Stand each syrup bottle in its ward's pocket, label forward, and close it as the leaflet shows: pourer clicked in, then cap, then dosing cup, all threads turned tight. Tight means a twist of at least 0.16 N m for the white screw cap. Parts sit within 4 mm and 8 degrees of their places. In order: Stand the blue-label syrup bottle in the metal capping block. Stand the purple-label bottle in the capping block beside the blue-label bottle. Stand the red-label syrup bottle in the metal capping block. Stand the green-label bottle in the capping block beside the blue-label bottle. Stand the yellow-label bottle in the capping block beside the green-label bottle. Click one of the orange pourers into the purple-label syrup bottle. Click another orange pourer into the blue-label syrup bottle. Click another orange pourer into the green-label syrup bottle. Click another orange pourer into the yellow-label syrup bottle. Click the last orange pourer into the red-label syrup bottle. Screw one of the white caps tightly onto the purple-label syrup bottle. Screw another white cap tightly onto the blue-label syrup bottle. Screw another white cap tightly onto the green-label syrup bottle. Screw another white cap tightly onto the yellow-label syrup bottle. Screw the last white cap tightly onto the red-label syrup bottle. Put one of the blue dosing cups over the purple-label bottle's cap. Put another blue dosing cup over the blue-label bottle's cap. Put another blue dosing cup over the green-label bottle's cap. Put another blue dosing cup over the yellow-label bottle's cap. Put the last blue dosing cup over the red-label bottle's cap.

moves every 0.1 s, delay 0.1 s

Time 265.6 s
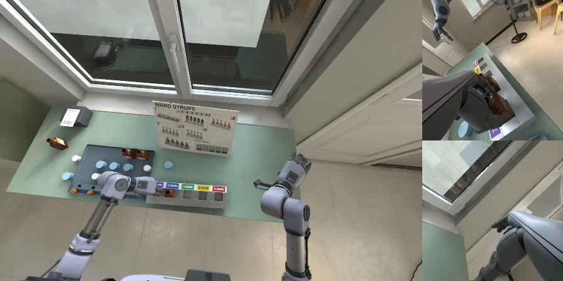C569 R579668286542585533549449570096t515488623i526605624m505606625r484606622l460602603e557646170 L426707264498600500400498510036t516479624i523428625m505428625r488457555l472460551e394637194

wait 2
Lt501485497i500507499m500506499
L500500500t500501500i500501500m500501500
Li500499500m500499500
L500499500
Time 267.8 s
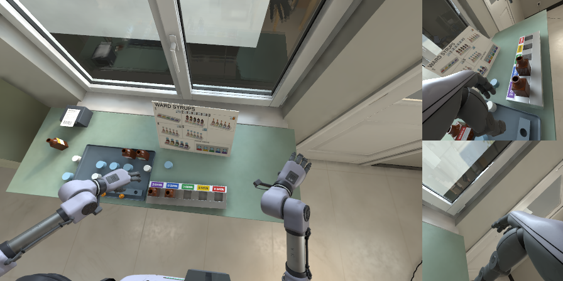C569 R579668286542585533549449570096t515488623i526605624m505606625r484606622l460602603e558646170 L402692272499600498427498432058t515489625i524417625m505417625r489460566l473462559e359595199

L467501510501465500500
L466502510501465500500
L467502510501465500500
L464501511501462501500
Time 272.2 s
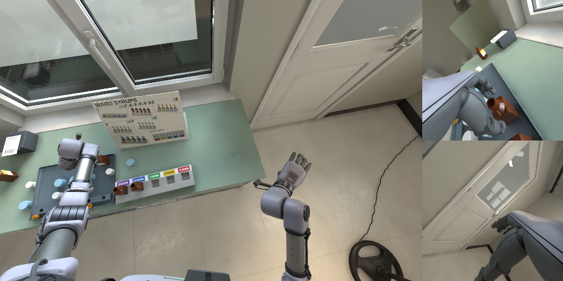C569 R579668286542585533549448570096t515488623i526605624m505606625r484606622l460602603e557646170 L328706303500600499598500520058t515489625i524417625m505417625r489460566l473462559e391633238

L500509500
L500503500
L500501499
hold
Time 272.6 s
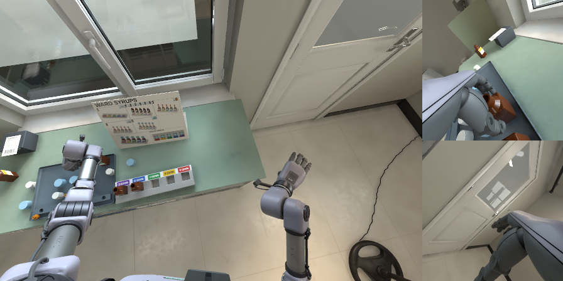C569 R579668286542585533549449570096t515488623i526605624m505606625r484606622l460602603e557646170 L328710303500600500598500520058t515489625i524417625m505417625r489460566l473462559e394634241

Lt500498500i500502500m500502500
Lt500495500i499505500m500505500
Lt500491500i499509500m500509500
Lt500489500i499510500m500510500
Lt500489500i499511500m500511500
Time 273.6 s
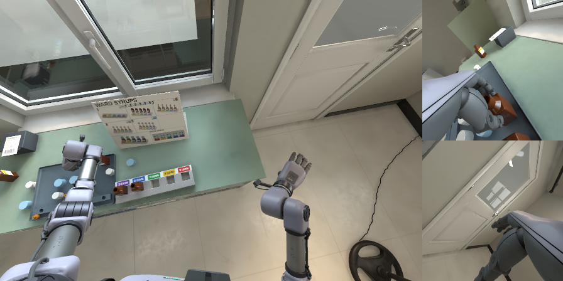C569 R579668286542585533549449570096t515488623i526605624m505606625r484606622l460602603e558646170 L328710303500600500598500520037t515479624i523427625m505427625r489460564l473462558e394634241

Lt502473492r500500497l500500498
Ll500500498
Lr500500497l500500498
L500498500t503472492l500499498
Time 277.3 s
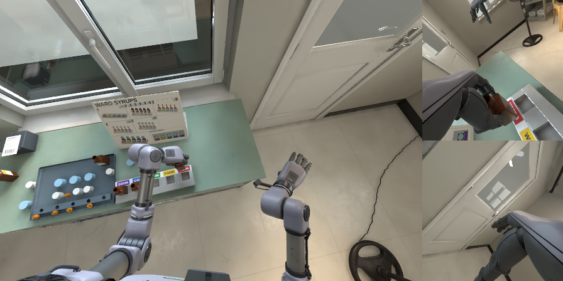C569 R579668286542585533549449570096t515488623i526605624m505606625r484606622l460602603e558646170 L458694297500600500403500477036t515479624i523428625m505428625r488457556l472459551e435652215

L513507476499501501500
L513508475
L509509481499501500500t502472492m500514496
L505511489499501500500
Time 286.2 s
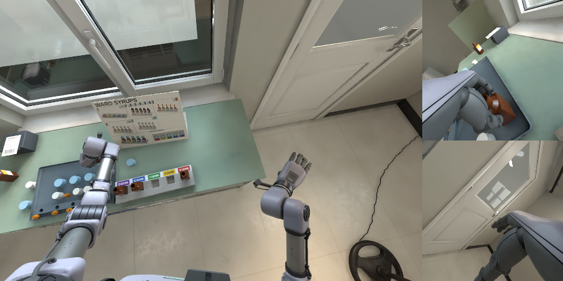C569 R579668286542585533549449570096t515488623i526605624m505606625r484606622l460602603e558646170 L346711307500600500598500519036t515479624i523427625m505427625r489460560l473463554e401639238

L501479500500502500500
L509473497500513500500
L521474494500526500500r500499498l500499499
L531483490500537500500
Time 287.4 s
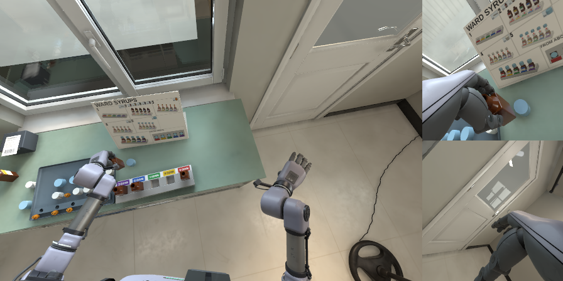C569 R579668286542585532549449570096t515488623i526605624m505606625r484606622l460602603e558646170 L378697298499600499539500408036t515479624i523427625m505428625r488457555l472460551e384630196

L537497491501548499500
L536496491500547499500
L537496491500547499500
L538496492500548498500
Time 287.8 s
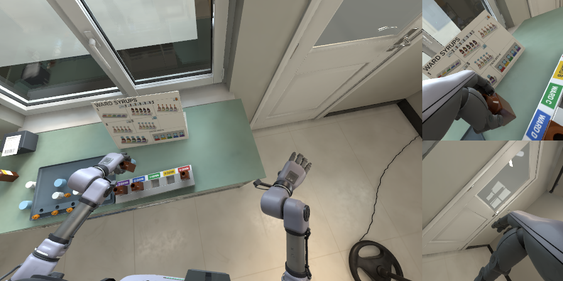C569 R579668286542585532549449570096t515488623i526605624m505606625r484606622l460602603e558646170 L394696294498600500471499404036t515479624i523427625m505428625r488457555l472460551e376622195

L537497491499546498500
L535496492499544499500
L533497493500541499500
L526497495500533499500
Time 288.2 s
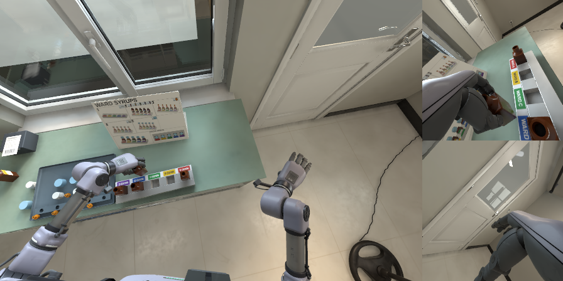C569 R579668286542585533549448570096t515488623i526605624m505606625r484606622l460602603e557646170 L410695290499600500417499444036t515479624i523427625m505428625r488457555l472460551e376624202

L519498496499523499500
L509499498499512499500
hold
hold
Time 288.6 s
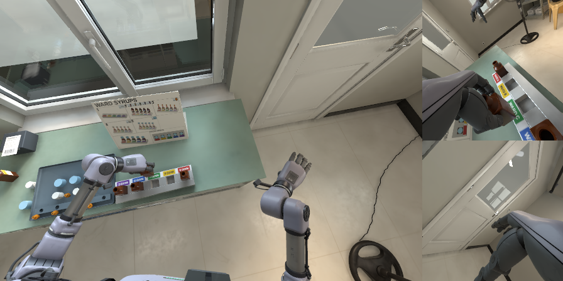C569 R579667286542585533549448570096t515488623i526605624m505606625r484606622l460602603e557646170 L418694288500600501403500476036t515479624i523427625m505428625r488457555l472460551e382630206

hold
hold
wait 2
L504503492
L509506482499501501500
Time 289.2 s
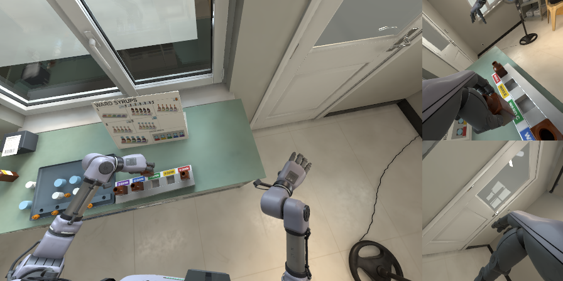C569 R579668286542585533549449570096t515488623i526605624m505606625r484606622l460602603e558646170 L418694288500600500403500477036t515479624i523427625m505428625r488457555l472460551e382631207

L513510474
L513511473499501500500
L509511480
L505512488500501500500
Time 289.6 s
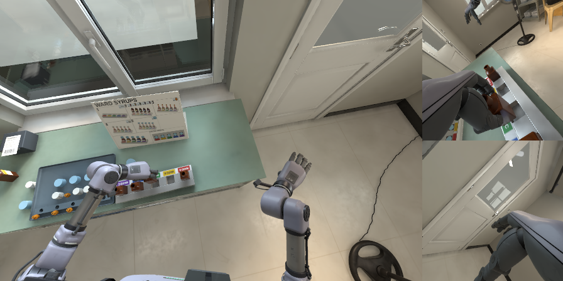C569 R579668286542585532549449570096t515488623i526605624m505606625r484606622l460602603e558646170 L422698279499600499403499478036t515479624i523427625m505428625r488457555l472460551e385632199

L502509496
L501506499
L500506500
L500507500
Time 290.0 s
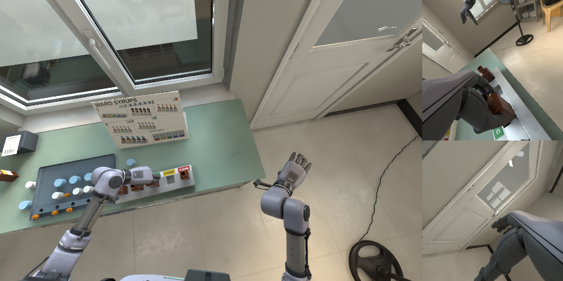C569 R579668286542585533549449570096t515488623i526605624m505606625r484606622l460602603e557646170 L424702275499600499402499479036t515479624i523427625m505428625r488457555l472460551e388634196

hold
L500501501
hold
hold
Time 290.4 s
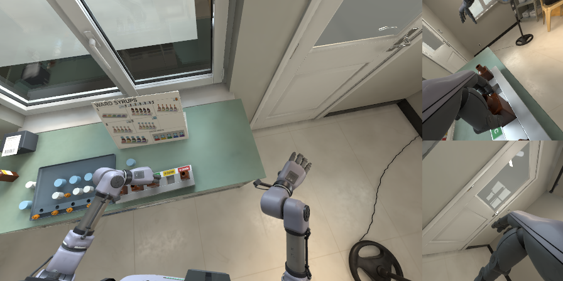C569 R579668286542585533549449570096t515488623i526605624m505606625r484606622l460602603e558646170 L424704275499600499402499479036t515479624i523428625m505428625r488457555l472460551e390635197

L500505500
L500510500
L500511500
L500509500
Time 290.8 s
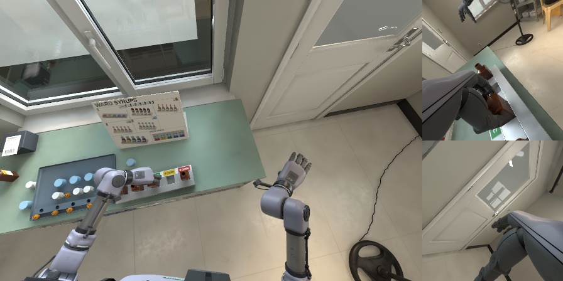C569 R579668286542585533549449570096t515488623i526605624m505606625r484606622l460602603e558646170 L424706275499600499402499479036t515479624i523428625m505428625r488457555l472460551e391636197

L500506500
L500504500
L500502500
hold
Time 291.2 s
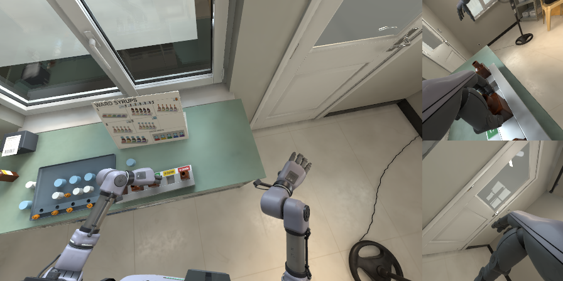C569 R579668286542585533549449570096t515488623i526605624m505606625r484606622l460602603e558646170 L424709275499600499402499479036t515479624i523428625m505428625r488457555l472460551e393637197

hold
Lt501485497i500507499m500507498
L500501500t500499500i500500501m500501500
L500500500t500501500i500499500m500499500
hold
Lt500500499i500499500m500499500
Li500499500m500499500
Lt500504500i500495500m500495500r500500501
Lt500508501i501492500m500491500r500502505l500501504
Lm500493500r500502507
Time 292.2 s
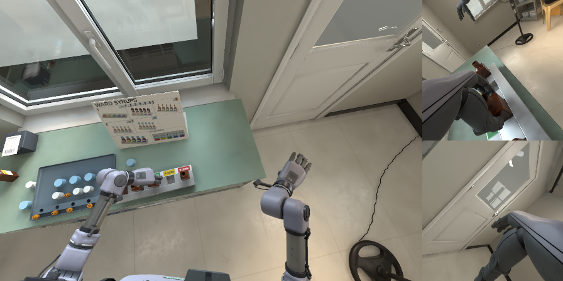C569 R579668286542585533549449570096t515488623i526605624m505606625r484606622l460602603e558646170 L424709275499600499402499479043t515482624i523425626m505425625r488457555l472460551e393637197

Lt500504500i500497500r500502508l500501504
L500497500t500500499m500501500l500501504
L500488500t500501500i500499500m500499500r500500504l500501504
L498477501500499500500t500501500
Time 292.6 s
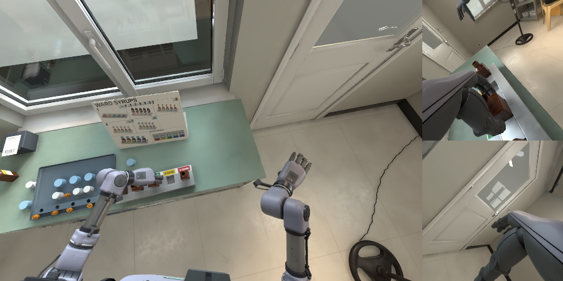C569 R579668286542585533549449570096t515488623i526605624m505606625r484606622l460602603e558646170 L424709275499600499402499479055t515489624i524418626m505418625r489460564l473461556e393637197

L492463503500496500500m500498500l500501502
L482458507500492500500
L464469515500484500500
L448484522500476499500
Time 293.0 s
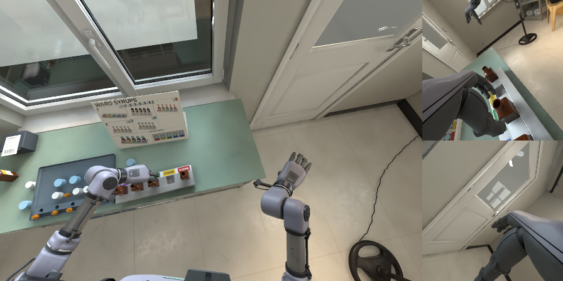C569 R579668286542585533549449570096t515488623i526605624m505606625r484606622l460602603e558646170 L420695277499600499404499473058t515490624i524417626m505417625r489460566l473463559e379626197

L439495526500472499500
L436500527500471500500
L436502527501470500500
L436503527501470500500
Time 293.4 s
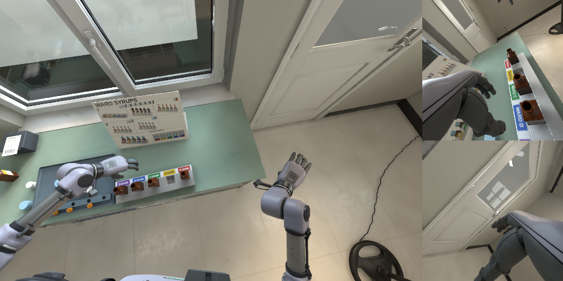C569 R579668286542585533549449570096t515488623i526605624m505606625r484606622l460602603e558646170 L397691287500600498420499439058t515490624i524417626m505417625r489460566l473463560e361602206

L436503526501471501500
L436503525501470501500
L434503521501466501500
L432503518501463501500
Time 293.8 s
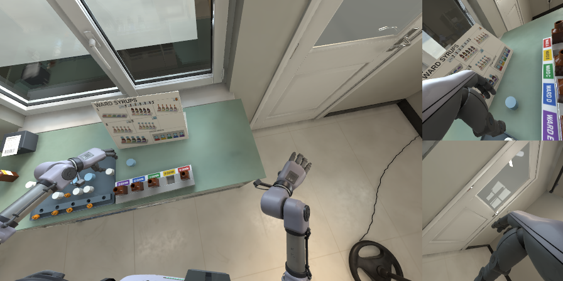C569 R579668286542585533549449570096t515488623i526605624m505606625r484606622l460602603e558646170 L370691298501600499453499412058t515490624i524417626m505417625r489460566l473463560e359599210

L431504514501460501500
L432504512501458501500
L433504510500458502500
L437504509500460502500
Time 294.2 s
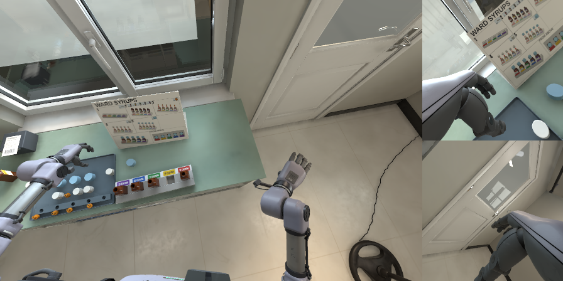C569 R579668286542585533549449570096t515488623i526605624m505606625r484606622l460602603e558646170 L342692305501600500508500400058t515490624i524417626m505417625r489460566l473463560e363607211

L448504507500467502500
L461504505500475501500
L480504502500486501500
L494503500
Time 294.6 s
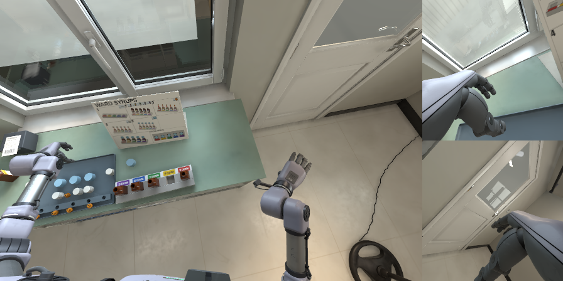C569 R579668286542585533549448570096t515488623i526605624m505606625r484606622l460602603e557646170 L320693309501600500553499415058t515490624i524417626m505417625r489460566l473463560e369616220

hold
hold
hold
hold
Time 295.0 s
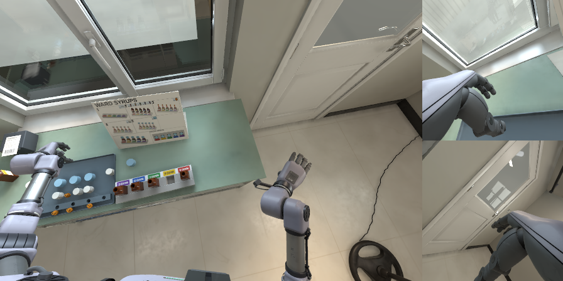C569 R579668286542585533549449570096t515488623i526605624m505606625r484606622l460602603e558646170 L318694309500600500557500418058t515490624i524417626m505417625r489460566l473463560e370618221

hold
L500501500
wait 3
B501503502
B505511507
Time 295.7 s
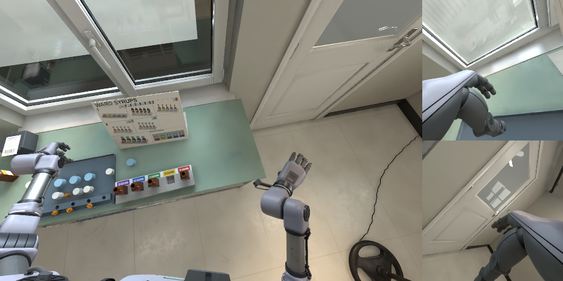C569 R579668286542585533549449570096t515488623i526605624m505606625r484606622l460602603e558646170 L318694309500600500557500418058t515490624i524417626m505417625r489460566l473463560e371618222

B509522513
B513533519
B516542524
B519550529
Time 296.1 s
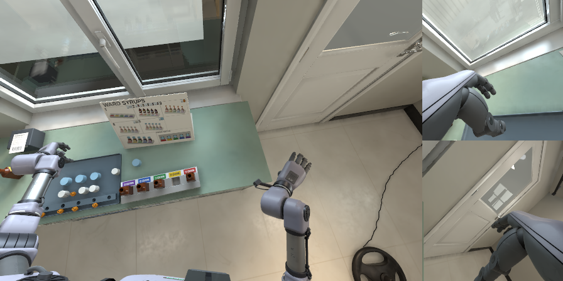C569 R579667286542585533549449570096t515488623i526605624m505606625r484606622l460602603e558646170 L319694309500600500557500418058t515490624i524417626m505417625r489460566l473463560e371618222

B521556532
B522560534
B523563536
B524563537
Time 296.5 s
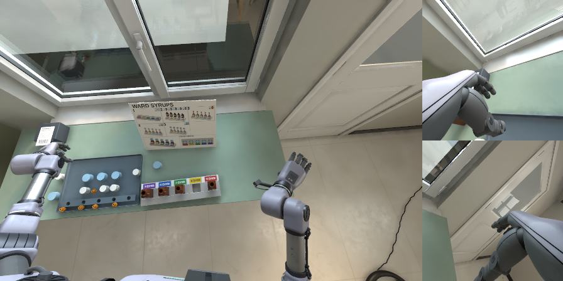C569 R579667286542585533549448570096t515488623i526605624m505606625r484606622l460602603e557646170 L319694309500600500557500418058t515490624i524417626m505417625r489460566l473463560e371618221

L498499500 B523559535
B521556533
B519552530
B516544526
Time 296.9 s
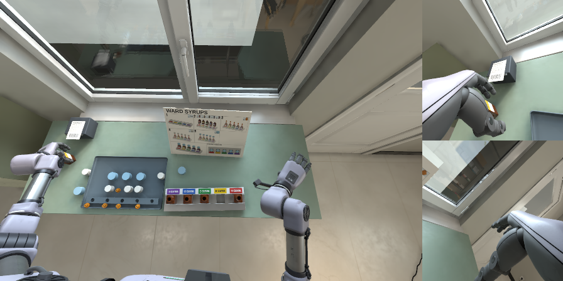C569 R579667286542585532549448570096t515488623i526605624m505606625r484606622l460602603e557646170 L318694308500600500557500418058t515490624i524417626m505417625r489460566l473463560e371618221

B513533520
B509522514
B505512507
hold
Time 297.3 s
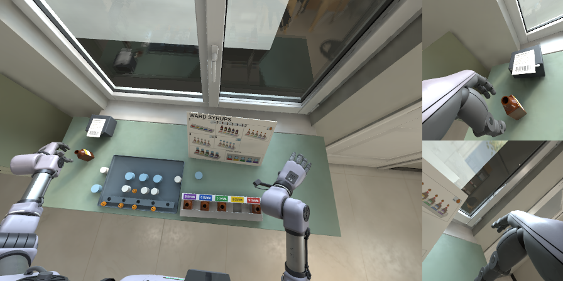C569 R579668286542585532549449570096t515488623i526605624m505606625r484606622l460602603e557646170 L318694309500600500557500418058t515490624i524417626m505417625r489460566l473463560e371618221

hold
hold
hold
hold
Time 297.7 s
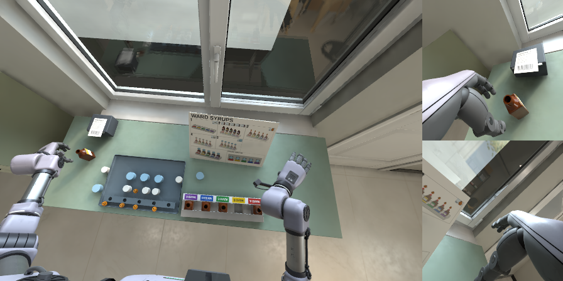C569 R579667286542585533549449570096t515488623i526605624m505606625r484606622l460602603e557646170 L318694308500600500557500418058t515490624i524417626m505417625r489460566l473463560e371618222

hold
hold
L505501508
L509504516
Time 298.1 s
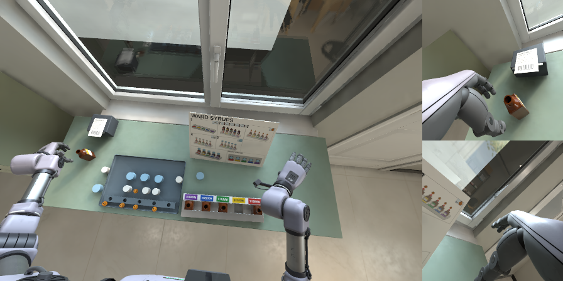C569 R579668286542585533549449570096t515488623i526605624m505606625r484606622l460602603e558646170 L318694309500600500557500418058t515490624i524417626m505417625r489460566l473463560e371618222

L510515518
L507526513500501500500
L504532507
L502532503
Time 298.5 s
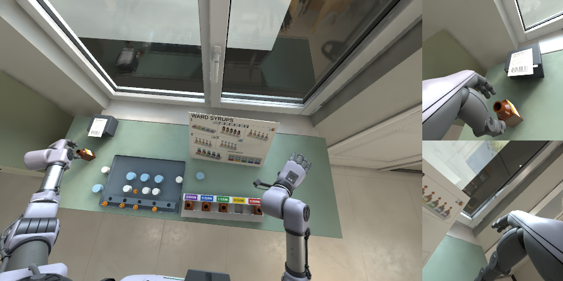C569 R579668286542585533549448570096t515488623i526605624m505606625r484606622l460602603e557646170 L322702315501600500556500417058t515490624i524417626m505417625r489460566l473463560e378624230

L500526501
L500518500
L499509500
hold
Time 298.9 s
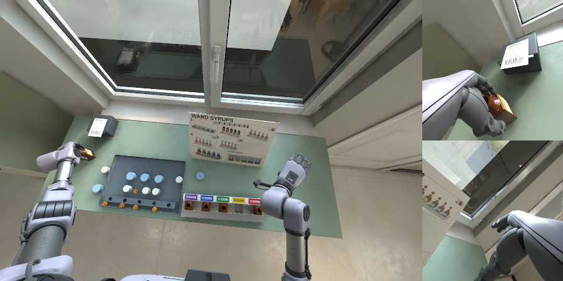C569 R579668286542585533549448570096t515488623i526605624m505606625r484606622l460602603e557646170 L322711315500600500556500417058t515490624i524417626m505417625r489460566l473463560e385627241

L500500500
hold
hold
hold
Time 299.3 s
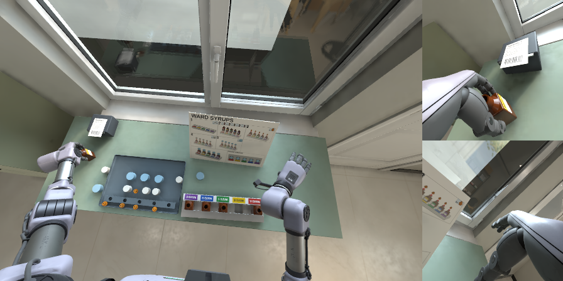C569 R579668286542585533549449570096t515488623i526605624m505606625r484606622l460602603e558646170 L322712315500600500556500417058t515490624i524417626m505417625r489460566l473463560e385627242

hold
hold
L501499500
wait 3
L500500500t500498500i500501500m500502500
Lt500494500i500505500m500505500
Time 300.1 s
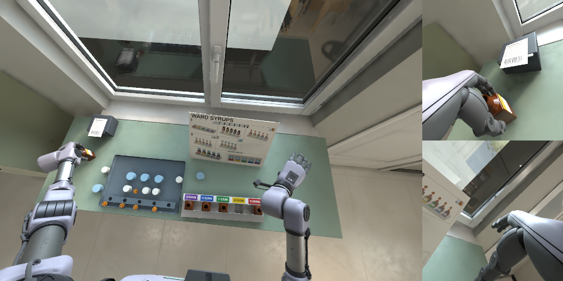C569 R579668286542585533549449570096t515488623i526605624m505606625r484606622l460602603e558646170 L322711315500600500556500417058t515490624i524417626m505417625r489460566l473463560e385627242

Lt500491500i499508500m500509500
Lt500489500i499510500m500510500
Lt500489500i499511500m500511500
Lt500497499i500503499m500502499
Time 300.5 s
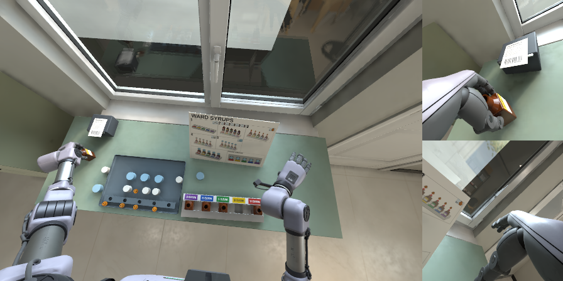C569 R579668286542585533549449570096t515488623i526605624m505606625r484606622l460602603e558646170 L322711315500600500556500417040t515481625i523426626m505426625r489460566l473463560e385627242

Lt501488497i500506498m500505498r500500498l500499498
Lt502476493i499510497m500509496r500500497l500500497
Lt503472492i499513497m500512496
Lt503472493i499515497m500514496r500500497l500500498
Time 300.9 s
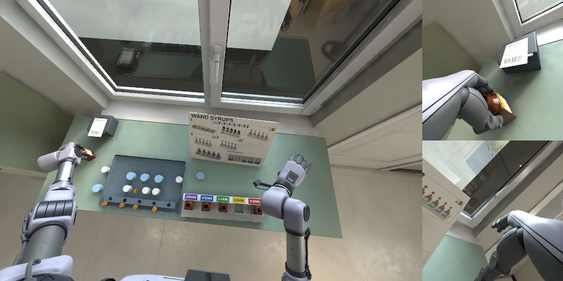C569 R579668286542585533549449570096t515488623i526605624m505606625r484606622l460602603e558646170 L322712315500600500556500417037t515479624i523427625m505427625r489460564l473462557e385627242

Lr500500497l500500498
Ll500500498
Lt503473492r500500497l500500498
L500498500
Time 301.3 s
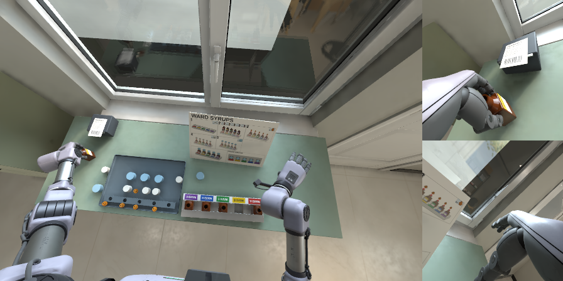C569 R579668286542585533549449570096t515488623i526605624m505606625r484606622l460602603e558646170 L322712315500600500556500417036t515479624i523427625m505427625r489460561l473462555e385627242

L499489500r500499497l500499498
L500480499500499500500
L509473492500496500500
L521470484500493500500r500499498l500499498
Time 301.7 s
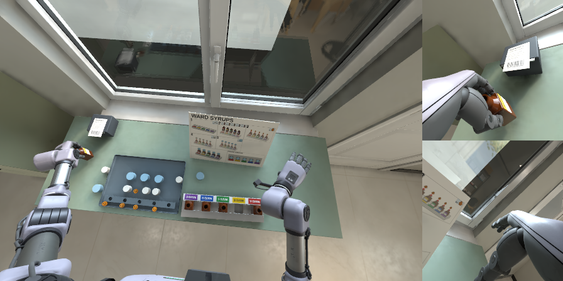C569 R579668286542585533549449570096t515488623i526605624m505606625r484606622l460602603e558646170 L323706315500600500557500418036t515479624i523427625m505427625r488459557l473462553e382627236

L535473473500489500500
L545479466500486499500
L551483462500484499500
L553484461500482499500
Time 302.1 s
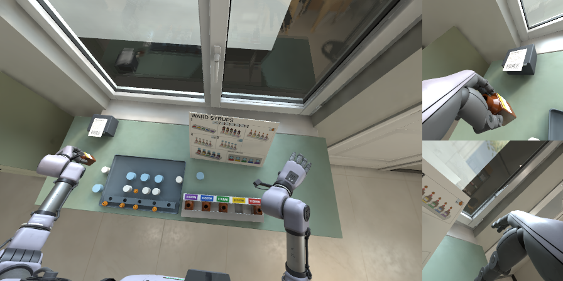C569 R579668286542585533549449570096t515488623i526605624m505606625r484606622l460602603e558646170 L338695303499600500570500429036t515479624i523427625m505427625r488458556l472461551e373622212

L552484461500482499500
L552484461500483499500
L552484461499483499500
L553485460499482499500
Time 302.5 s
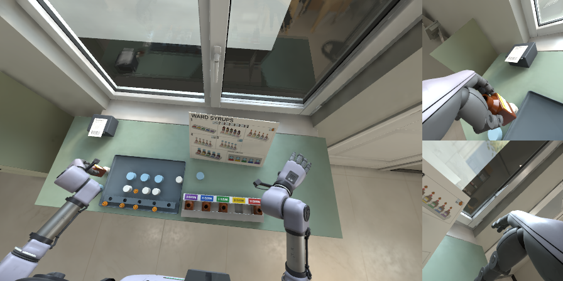C569 R579668286542585533549449570096t515488623i526605624m505606625r484606622l460602603e558646170 L360688287499600501586501449036t515479624i523427625m505427625r488458556l472461551e370615197

L553485460499482499500
L551485461499483499500
L550485463499483499500
L551486463499483499500
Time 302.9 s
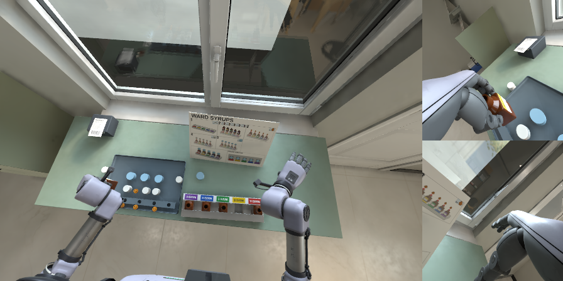C569 R579668286542585533549449570096t515488623i526605624m505606625r484606622l460602603e558646170 L382681270499600501596501473036t515479624i523427625m505427625r488458556l472461551e385626183

L544489468498486499500
L535491474498489500500
L520495486499493500500
L509498495
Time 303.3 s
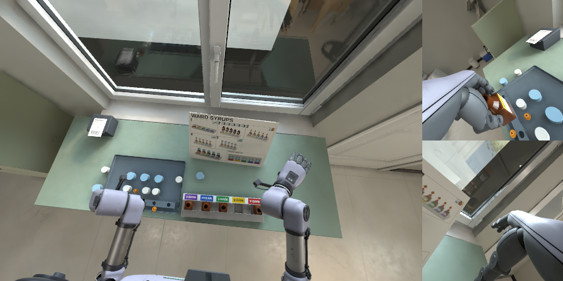C569 R579667286542585533549448570096t515488623i526605624m505606625r484606622l460602603e557646170 L398676257500600500600500492036t515479624i523427625m505427625r488458556l472461551e419640174

L502500499
hold
hold
hold
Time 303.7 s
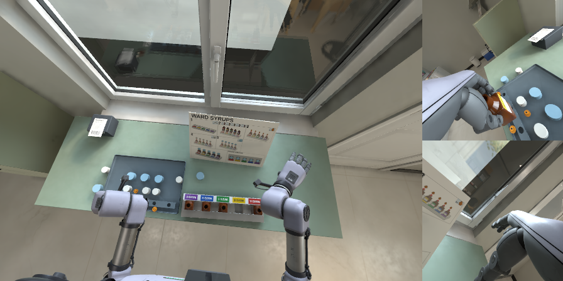C569 R579668286542585533549449570096t515488623i526605624m505606625r484606622l460602603e557646170 L400676256500600500600500493036t515479624i523427625m505427625r488458556l472461551e424641174

B500499500
B499494500
B499487500
B498479500
B498472500
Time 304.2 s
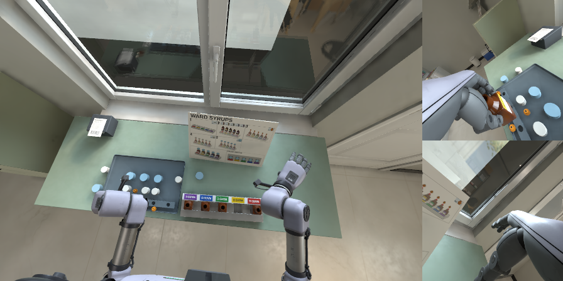C569 R579668286542585533549449570096t515488623i526605624m505606625r484606622l460602603e558646170 L399676256500600500600500493036t515479624i523427625m505427625r488458556l472461551e424641174

B497463500
L501500500 B497456500
B496450500
B496444500
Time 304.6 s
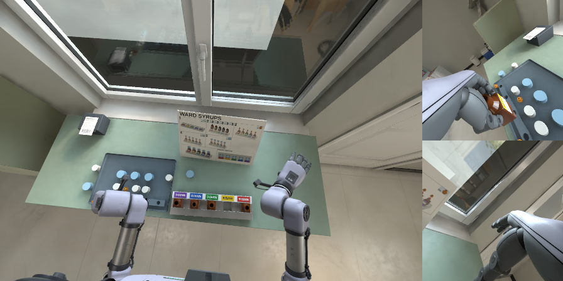C569 R579668286542585533549448570096t515488623i526605624m505606625r484606622l460602603e557646170 L400676256500600500600500493036t515479624i523427625m505427625r488458556l472461551e424641174

B495439500
B495435500
B495434500
B495430500
